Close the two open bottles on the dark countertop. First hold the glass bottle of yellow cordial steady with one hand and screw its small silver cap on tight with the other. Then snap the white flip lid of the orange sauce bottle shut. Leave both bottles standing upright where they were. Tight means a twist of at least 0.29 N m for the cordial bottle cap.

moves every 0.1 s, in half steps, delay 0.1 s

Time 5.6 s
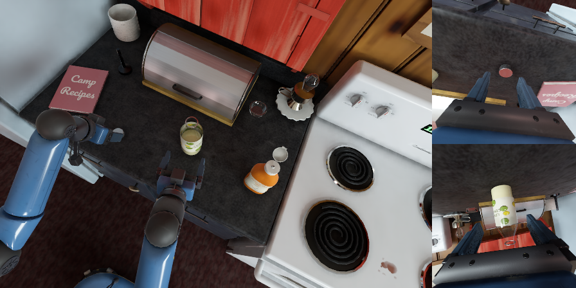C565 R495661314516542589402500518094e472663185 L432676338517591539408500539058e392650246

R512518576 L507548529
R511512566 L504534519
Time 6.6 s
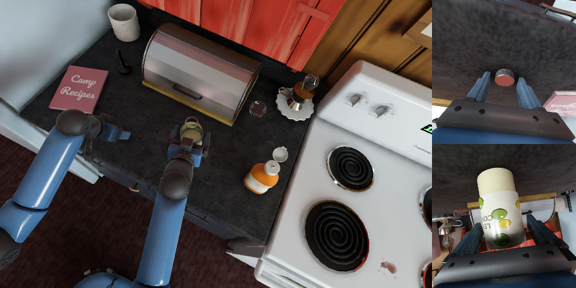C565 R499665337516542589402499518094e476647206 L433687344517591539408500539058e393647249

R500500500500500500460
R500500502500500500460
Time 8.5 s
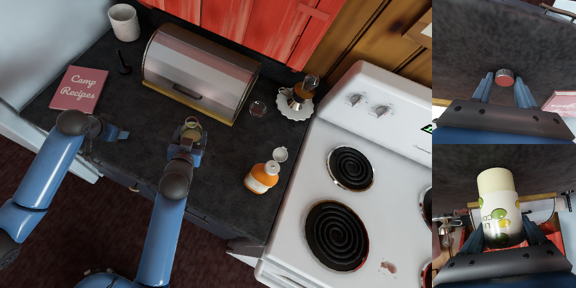C565 R498665337516542589402500518073e476647206 L433687344517591539408500539039e393647249

L500498500500500500490
L500500500500500500490
R500498500 L500494498500500500490
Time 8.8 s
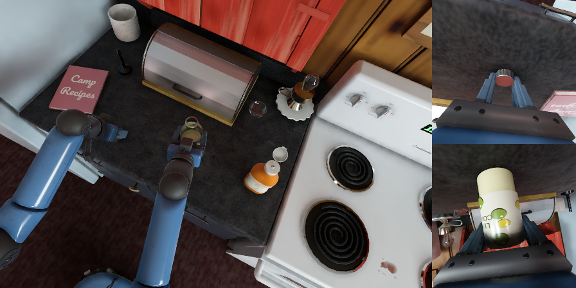C565 R498665337516542589402500518073e476647206 L433687344517591539408500539036e393647249

R498494500 L500482498
R486490497 L506462499500496500500
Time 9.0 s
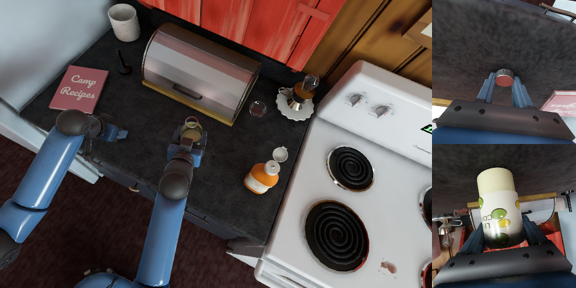C565 R498665337516542589402500518073e476647206 L433686344517591539408500539036e393647249

R464486494 L517436496500492500500
R445484490 L527414489500488500500
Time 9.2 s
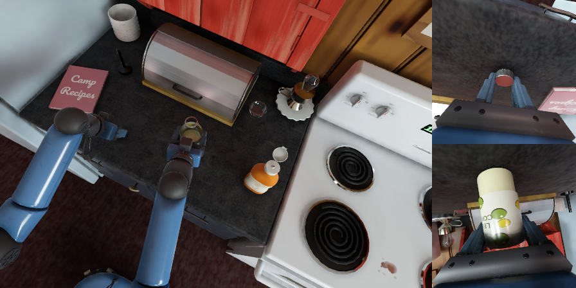C565 R497665337516543589402500518073e475647206 L434683344516591539408500538036e394647249

R431490487 L542398484502482500500
R427494486 L549392491506482497500
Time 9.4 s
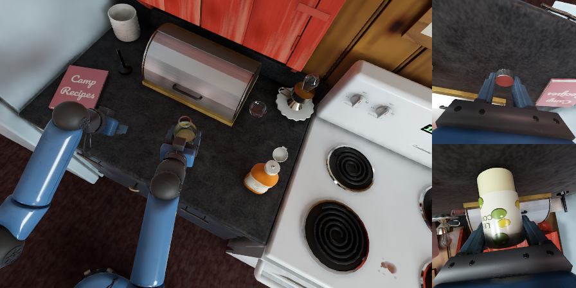C565 R491664336516542589402500518073e473649205 L437673343515591540406500534036e396644251

R429494487 L550390501513484491500
R441498490 L549388511519488488500
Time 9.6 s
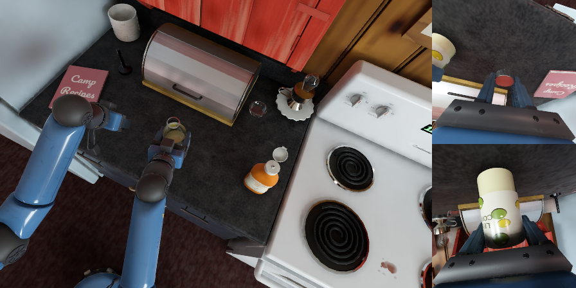C565 R483664335516542589402500518073e469650203 L442661342512590543404500527036e401640252

R458506494 L548384517524490486500
R478504496 L551388513522488484500
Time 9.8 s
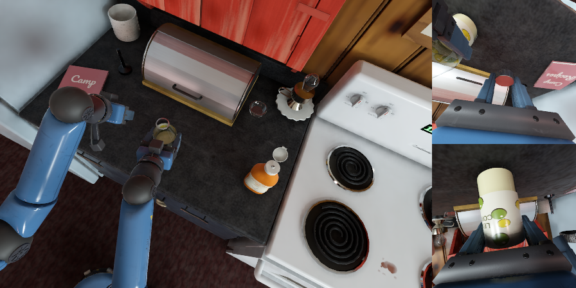C565 R477664334516542589402500518073e466652202 L448649343514586550403503522036e404637253

R492504497 L554394502516486486500
R500502498 L556420482503482492500
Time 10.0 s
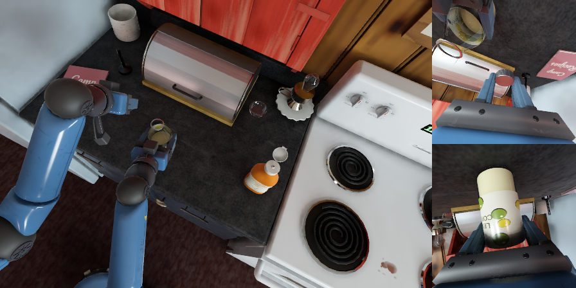C565 R474665333516542589402500518073e465652202 L453637345517580557402507518036e408633254

L557462458481474504500
L550500445470468513500
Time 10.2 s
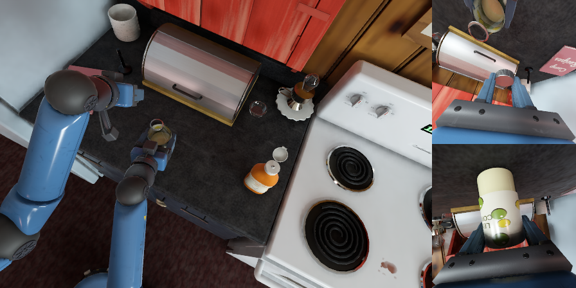C565 R474665334516542589402500518073e465652202 L459627344515579560401510512036e413627255

R500500498 L538530444468464515500
L531540455477464512500
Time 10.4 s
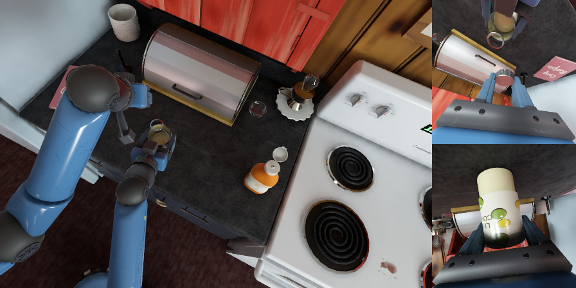C565 R474665333516542589402500518073e465652202 L465627338505586552400506499036e420619255

L529532473489466505500
L524520486498474502500
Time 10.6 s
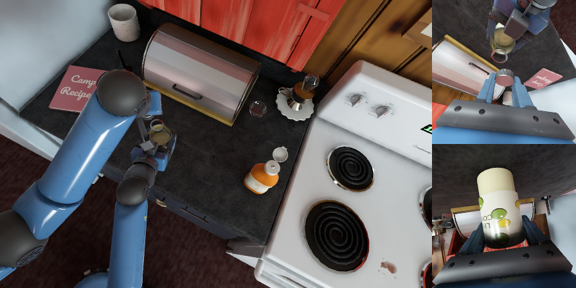C565 R474665333516542589402500518073e465652202 L469632333494590543401501484036e425614254

L515512493500484500500
L506504497
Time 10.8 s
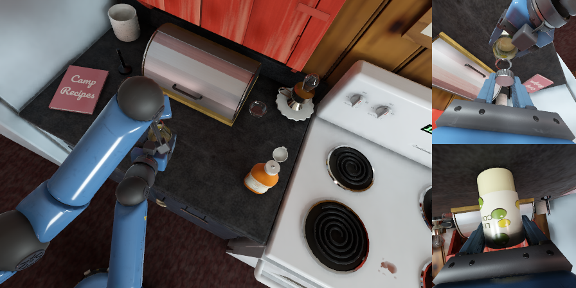C565 R474665333516542589402500518073e465652202 L472634331488590541404499473036e427610253

hold
hold
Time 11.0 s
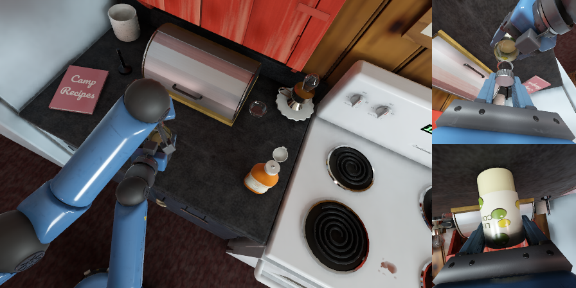C565 R474665333516542589402500518073e465652202 L472635331487590541404500471036e428610253

hold
hold
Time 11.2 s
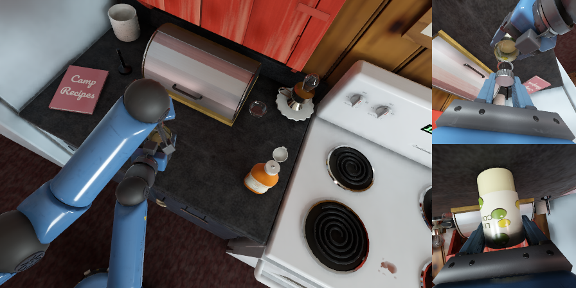C565 R474665333516542589402500518073e465652202 L472635331488590541404500471036e428610253

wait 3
L500504500
L502508500
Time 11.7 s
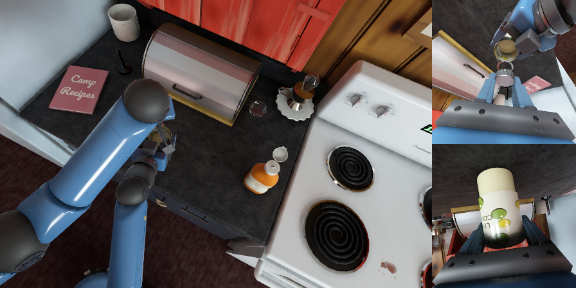C565 R474665333516542589402500518073e465652202 L472635331488590541404500471036e428610253

L502510502
L500512502
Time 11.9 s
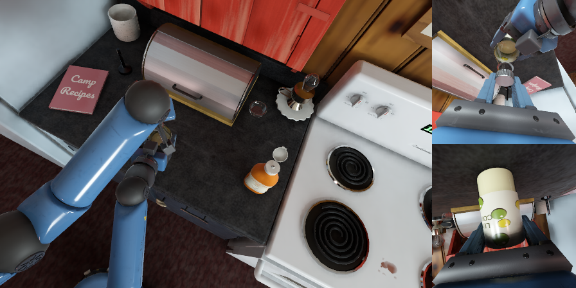C565 R474665333516542589402500518073e465652202 L473636331487590541404500471036e428610253

L500510500
L500506498
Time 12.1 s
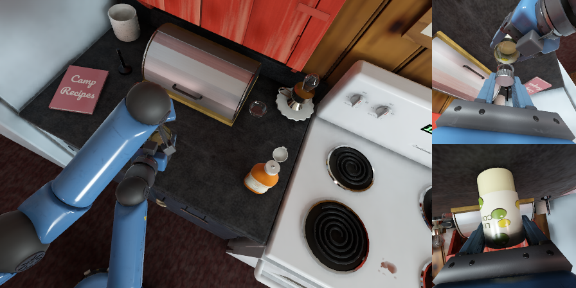C565 R474665333516542589402500518073e465652202 L473638331487591541404500471036e428610253

L500502498
L500500500
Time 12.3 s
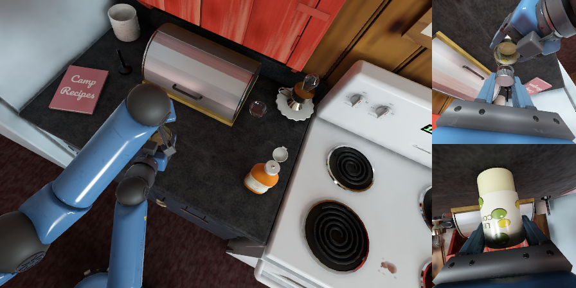C565 R474665333516542589402500518073e465652202 L473638331488590541404500471036e428611252

hold
hold
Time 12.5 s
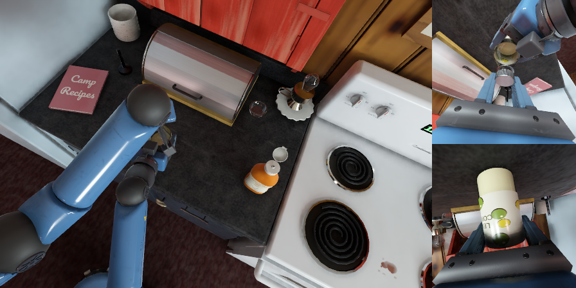C565 R474665333516542589402500518073e465652202 L473639331488590541404500471036e428611252

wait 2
L500502500
L500504500500504500500
L502508500500520500500
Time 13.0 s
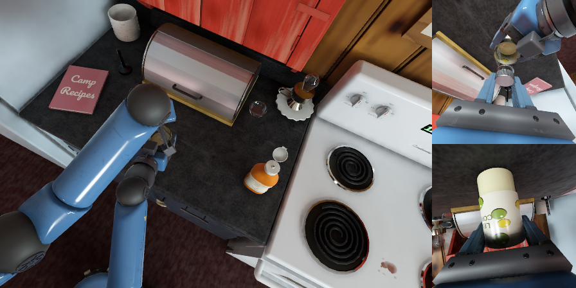C565 R474665333516542589402500518073e465652202 L473639331488590541404500471036e428611253

L502508500500540500500
L504506498500564500500
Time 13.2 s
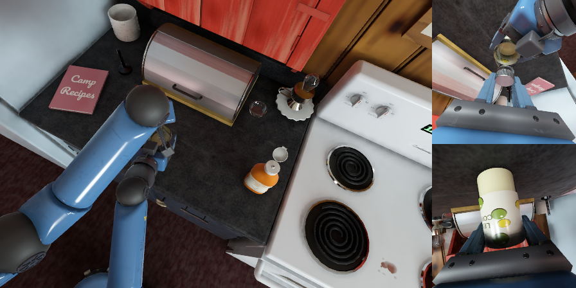C565 R474665333516542589402500518073e465652202 L473639332490590541403500477036e427613252

L506504499500584500500
L506506499498592500500
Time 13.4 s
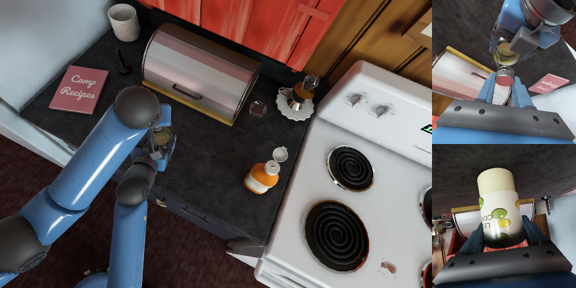C565 R474665333516542589402500518073e465652202 L473640331500590543400500500036e424618252

L506506499498594500500
L506506497500594502500
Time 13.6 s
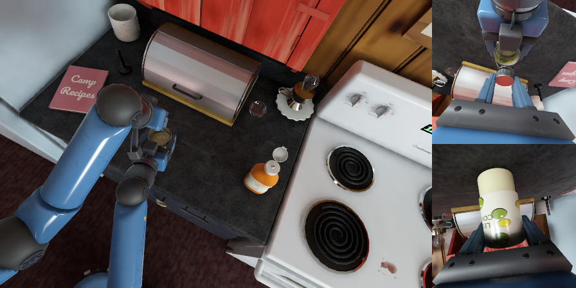C565 R474665333516542589402500517073e465652202 L474640331515590540406500534036e420623253

L507504495500594502500
L505504494500592500500
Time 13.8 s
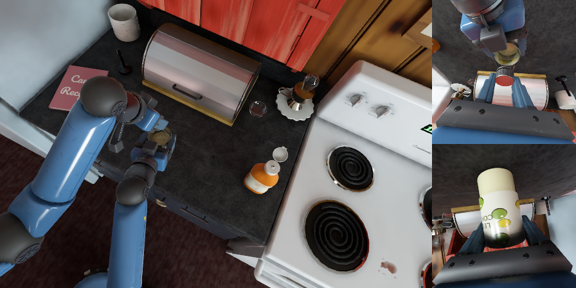C565 R474665333516542589402500518073e465652202 L475640331528590533424500565036e416624255

L503504494500584500500
L503504494500562500500
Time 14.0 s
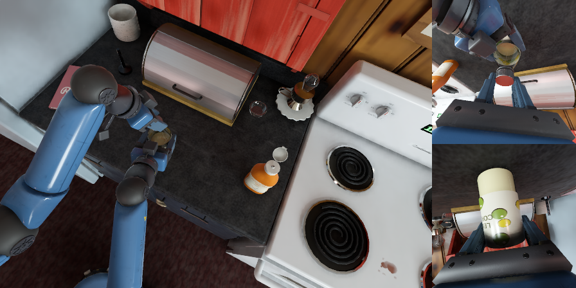C565 R474665333516542589402500518073e465652202 L475640330537590521451500587036e414622258

L500504496500538500516
L500504498500518500500
